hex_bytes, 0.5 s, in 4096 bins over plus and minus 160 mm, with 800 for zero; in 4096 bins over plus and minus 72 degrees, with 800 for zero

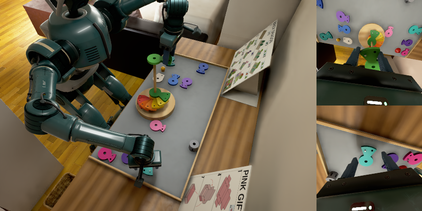R -50 754 310, -1 99 15, -100 0 -6, 70. L 40 512 663, -8 100 4, -44 0 -90, 52. Base. Camera 1564, 0 78 63, 100 1 0

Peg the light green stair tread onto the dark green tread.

8008008008008008005D281D7F695880280080F9E7800800800
